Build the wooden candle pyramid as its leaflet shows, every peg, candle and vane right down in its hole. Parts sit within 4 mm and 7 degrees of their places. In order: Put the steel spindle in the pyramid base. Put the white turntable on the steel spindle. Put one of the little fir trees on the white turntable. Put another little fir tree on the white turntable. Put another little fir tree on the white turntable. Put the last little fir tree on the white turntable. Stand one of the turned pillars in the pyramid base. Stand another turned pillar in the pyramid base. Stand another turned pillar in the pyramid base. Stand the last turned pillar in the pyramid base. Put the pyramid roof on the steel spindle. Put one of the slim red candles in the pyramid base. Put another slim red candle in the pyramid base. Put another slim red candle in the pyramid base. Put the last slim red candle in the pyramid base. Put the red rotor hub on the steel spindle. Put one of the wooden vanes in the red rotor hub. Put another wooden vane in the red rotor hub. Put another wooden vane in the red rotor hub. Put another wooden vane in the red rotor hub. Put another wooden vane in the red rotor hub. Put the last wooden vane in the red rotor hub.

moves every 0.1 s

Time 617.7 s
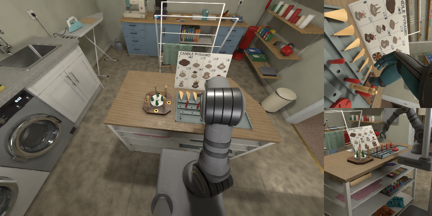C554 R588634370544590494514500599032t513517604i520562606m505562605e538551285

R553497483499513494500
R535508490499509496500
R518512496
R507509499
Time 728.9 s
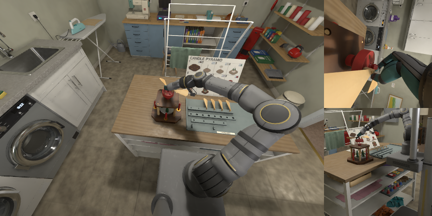C554 R510619372466567567408492462004t512528604i513551605m506537555e582565285

R501498501
R503492502m500501503
R508485505m500500502
R523484510496503498500m500500502
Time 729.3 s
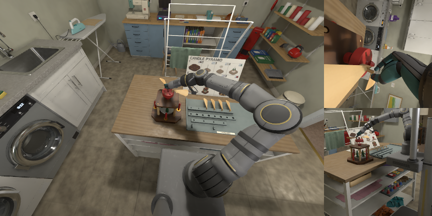C554 R512615373466567567408492462004t512528604i513552605m506537560e582564285

R539490515491507497500m500499502
R553503518485510495500
R560515520482512494500m500500501
R563524518481513493500
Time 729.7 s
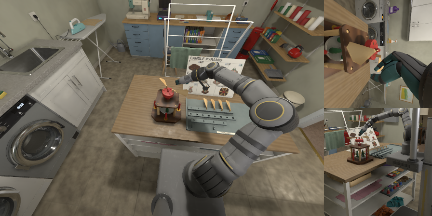C554 R532617379479580556403492476004t512528604i513552605m506536562e580563286

R563528514481514493500
R563531506482514494500
R561534499483513495500
R559538489484511496500
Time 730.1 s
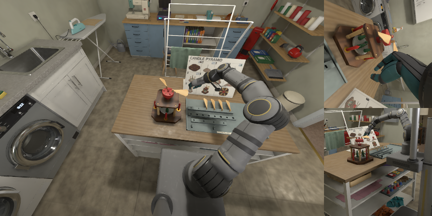C554 R556630380494592538400495494004t512528604i513552605m506536562e581568291

R555540482485510497500
R552541475487509497500
R550542472488509498500
R547542472489508499500
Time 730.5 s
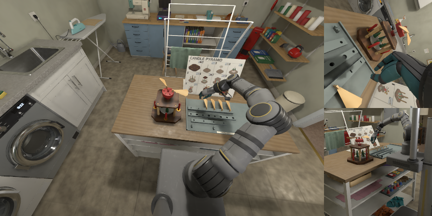C554 R574644372499597523400498505004t512528604i513552605m506536562e586573290

R542541476490506499500
R531533486494504499500
R520525495497502499500
R509513499
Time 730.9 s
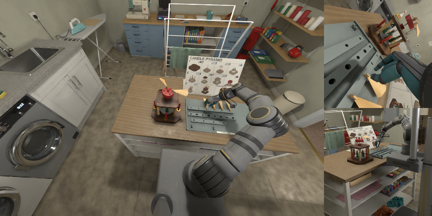C554 R587658365501599514401499512004t512528604i513552605m506536562e591580290

hold
R500500500
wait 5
R499499500
hold
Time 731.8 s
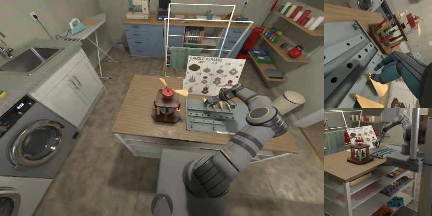C554 R587659365501599514401500512004t512528604i513552605m506536562e591581291

hold
hold
R500507501500499500500
R501514502
R501517502
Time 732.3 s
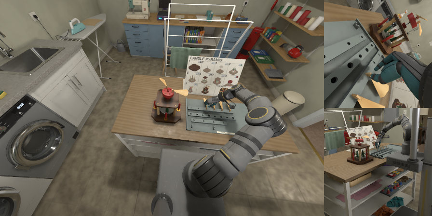C554 R587661366501599514401500511004t512528604i513552605m506536562e591582292

R501515501
R500510500
hold
hold
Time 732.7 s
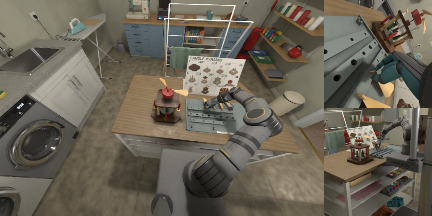C554 R588665366501599514401500511004t512528604i513552605m506536562e592585292

hold
Rt500501501i500497500
Rt500503501i500495500
Rt500504500i500495500
Rt501506500i501494500
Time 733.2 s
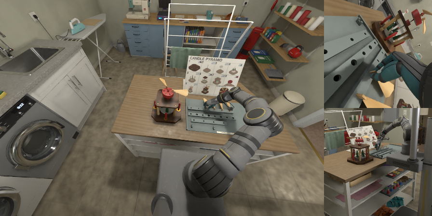C554 R588665366501599514401500511000t512530605i513548606m506536562e592585292

Rt501506500i501494500
Rt500505500
Rt500503498i501495498
Rt501508497i501492497m500500498
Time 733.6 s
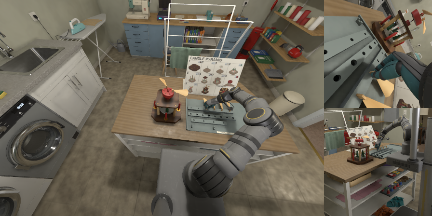C554 R588665366501599514401500511000t513532606i514545606m506536562e592585292

R500499500t501509496i501492497m500500497
R500492500t501510496
R498482501t501509497i501494498m500500497
R487470506500503500500m500500497
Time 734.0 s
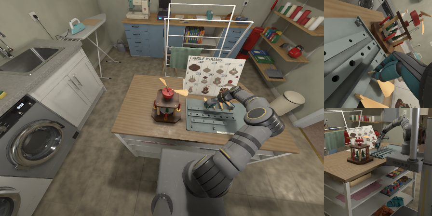C554 R587662366501599514401500511000t513531605i514543605m506537559e591583292

R472462513500506500500
R458458519500509500500t501510497i501495498m500500497
R450458522500511500500
R446459522500512500500
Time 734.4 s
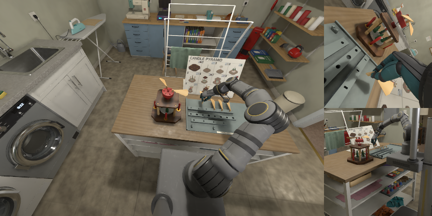C554 R574648372503599514402500522000t512531605i514542605m506537555e585573291

R445459521499512499500m500500498
R444459516499513500500
R444458511500513500500
R444457503500514500500t502510497m500501499
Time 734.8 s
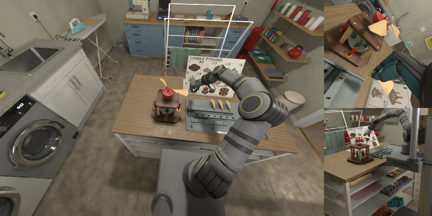C554 R553632378506599512407501538000t512531605i514542605m506537554e573563291

R444456496500514499500
R444456489500514500500
R446457485500514500500
R448464484499513500500
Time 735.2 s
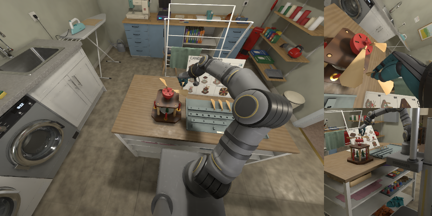C554 R531616375509599511416502554000t512531605i514542605m506538553e560551283

R451474487499512500500
R464491493
R479505499500503500500
R492509501
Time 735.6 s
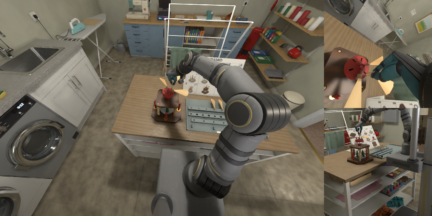C554 R517610372511599509422503563000t512531605i514542605m506538553e552548279

R498506501
hold
hold
hold
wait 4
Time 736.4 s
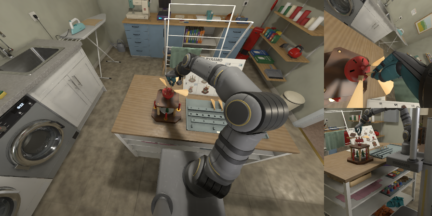C554 R516612372510599509422503563000t512531605i514542605m506538553e552548279

R502501501501504501500t503511496i501496498
R503503501502508503500
R502504501503510504500
R502505501504510504500
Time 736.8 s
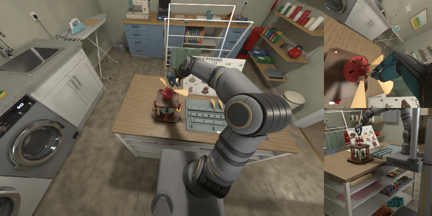C554 R516613372508599511429498570000t513531605i515543605m506538553e552548278

R500505502503507503500
R499506502
R499507502
R500506501
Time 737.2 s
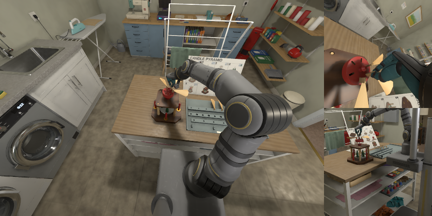C554 R516615373506599513432495573000t513531604i515543605m506538553e551547277

R500505500
hold
hold
hold
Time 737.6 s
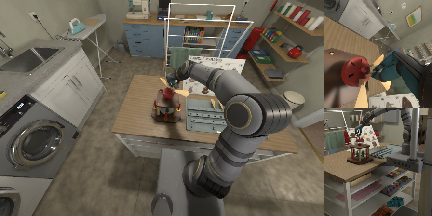C554 R516615373506599513432495573000t512532604i515543605m506538553e551548278

R501500500
R501497500
R501494500
R501493500
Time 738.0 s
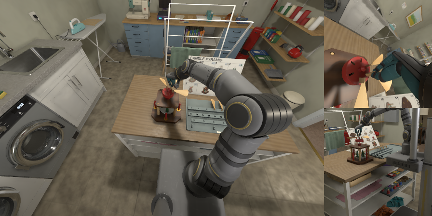C554 R516614373506599512432495573000t512532604i515543605m506538553e551547277

R501494500
hold
hold
hold
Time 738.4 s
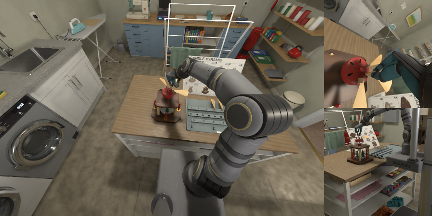C554 R516613373506599512432495573000t513532604i515543605m506538553e551547277

R502495501501502501500
R504491502503504503500
R505490501506507505500
R505494499508509506500
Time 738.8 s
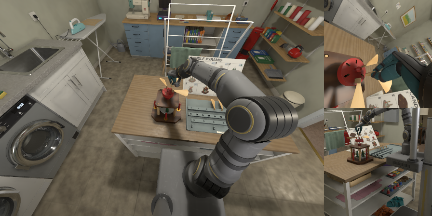C554 R517611374504599516436490576000t513532604i515543605m506538553e550546274

R503501497506507504500
R502507496
R500507498
hold
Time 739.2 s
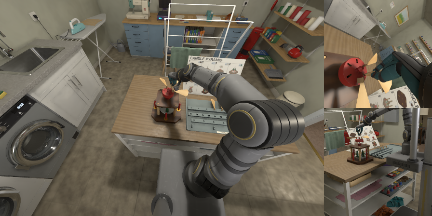C554 R517612373502598521441484579000t513532604i515543605m506538553e549545271

hold
R501500500
hold
R500502500500498499500
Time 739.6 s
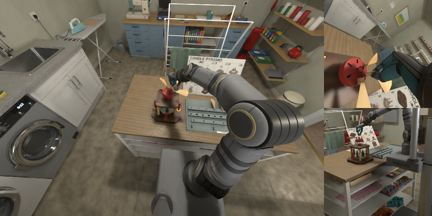C554 R517612372502598521441484579000t513532604i515543606m506538553e549545271

R499505500500495497500
R498507501500495496500t503510497i500495498
R498507501500497497500
R498507501
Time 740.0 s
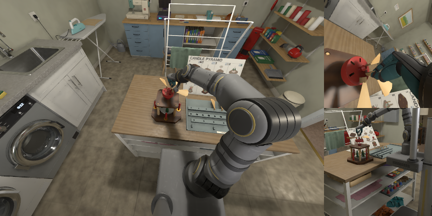C554 R516615373505598521436487576000t514532604i514543605m506538553e550546273

R499507501
R500505501
hold
hold
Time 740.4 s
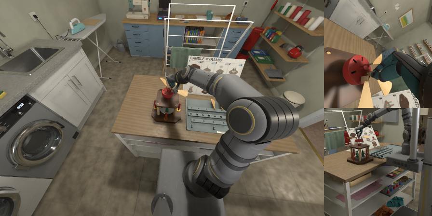C554 R516616373505598521436487576000t514532604i514543605m506538553e550546274

R501500500
hold
hold
R501502500
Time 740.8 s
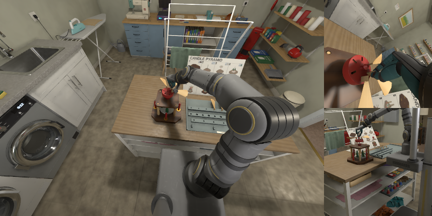C554 R516616373505598521436487576000t514532604i514543605m506538553e550546274

R501504500
R501506500
R500505500
R500503500
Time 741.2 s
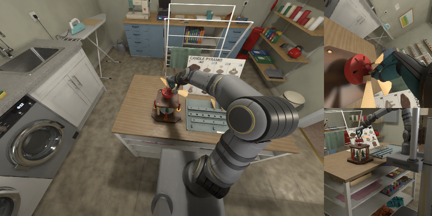C554 R516618373505598521436487576000t514532604i514543605m506538553e551546274

hold
R501501500
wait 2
Rt501505498i500498499
Rt500499500i500501500
hold
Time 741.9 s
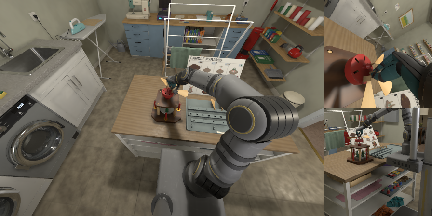C554 R516618373505598521436487576000t513531604i514543605m506538553e551546274

Rt500499500i499502501
Rt500499500i499503501
Rt500498500i499504501
Rt500494500i499509500m500499503
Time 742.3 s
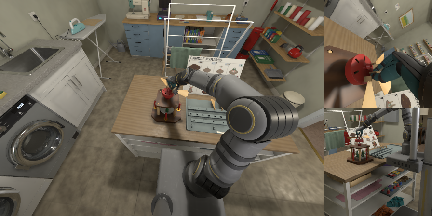C554 R516619373505598521436487576001t513528605i513547606m506538553e551546274

Rt500496500i499507500m500499506
Rt500499500i500505499m500499506
Rt500502500m500500503
Rm500500502
Rm500500502
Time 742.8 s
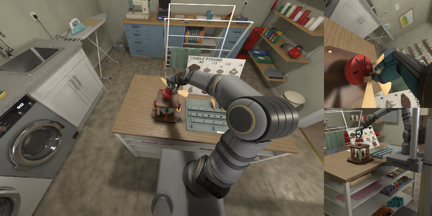C554 R516619373505598521436487576005t513527605i513552605m506536560e551546274

R501496502
R501489506m500500502
R508482512500504500500
R520478518500511500500i500499500
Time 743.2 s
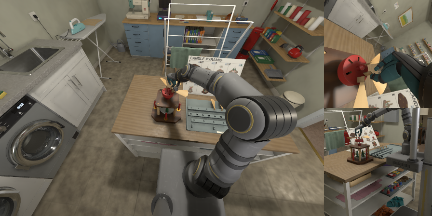C554 R518614375505598521439487578005t513527605i513552605m506536562e550546275

R535483522499520501500
R546494521498528501500
R553504518497534501500
R554510514498536501500
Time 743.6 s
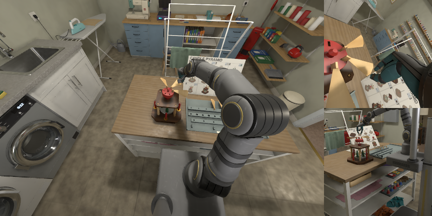C554 R535612383510598515471489595004t513527605i513552605m506536562e549547277

R554515509498536502500
R552519503499536502500
R551523496499536502500
R548527490499536502500
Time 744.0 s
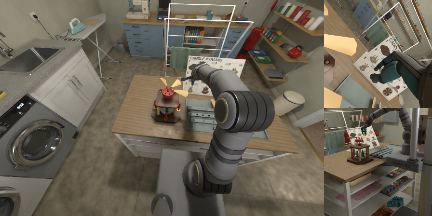C554 R554620383512599507518491598004t513527605i513552605m506536562e545548280

R548529486500536502500
R547531484500537502500
R547532483500537503500
R546533482499536503500
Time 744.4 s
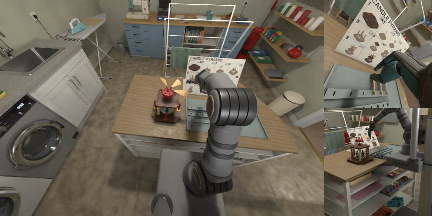C554 R570630378511599502557492582004t513527605i513552605m506536562e542550284

R547533481499536503500
R547533481499536503500
R547532482500536503500
R546532482500536502500
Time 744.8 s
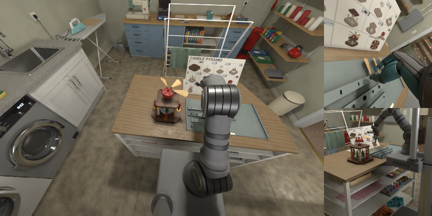C554 R589644370505600497591497542004t513527605i513552605m506536562e541556293

R543532483500536502500
R538532485500535502500
R527529488501531502500
R514524492501525502500
